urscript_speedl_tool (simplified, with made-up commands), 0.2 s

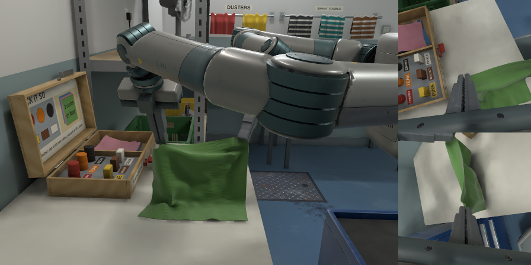R 114 261 781, -37 72 -59, 38 69 61, 2. L -89 269 785, 9 88 47, 98 -1 -18, 2. Base. Camera 426, 0 31 95, 100 -1 0

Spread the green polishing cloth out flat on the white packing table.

right: speedl(in_tool([0.042, 0.110, -0.008, 0.06, 0.00, 0.00]), a=5)
right: rq_move(249)
left: speedl(in_tool([0.056, -0.008, 0.115, 0.04, -0.18, -0.04]), a=5)
left: rq_move(249)
set_base([0.000, 0.000, 0.00])
